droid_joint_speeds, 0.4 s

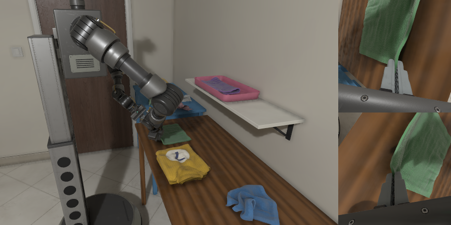R joints 49 28 -118 96 4 -34 -16, 403 -73 61, 36 48 -80, 57 57 59, 3. L joints 39 36 -121 96 39 -41 -11, 412 168 59, 65 -32 -69, -72 4 -69, 3. Torso joints 933. Base. Camera 27 -1169 699, 35 86 -38, 93 -37 1

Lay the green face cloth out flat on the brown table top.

[-0.09, -0.05, -0.07, -0.04, 0.13, -0.08, -0.19, 0.97, -0.17, -0.06, -0.04, -0.15, 0.28, 0.10, -0.16, 0.97, 0.000, 0.000, 0.000, 0.000]
